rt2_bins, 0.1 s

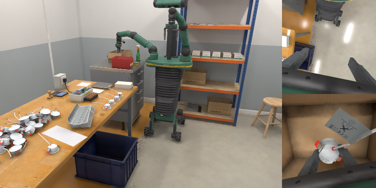R -172 -743 224, -2 -6 -100, 99 11 -3, 51. L 444 74 522, 0 0 -100, 0 100 0, 110. Base. Camera 2626 423 762, -90 -27 -35, -29 96 1

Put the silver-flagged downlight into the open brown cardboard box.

0 128 128 115 131 127 128 158 128 128 128 128 128 128 0 128 128 128
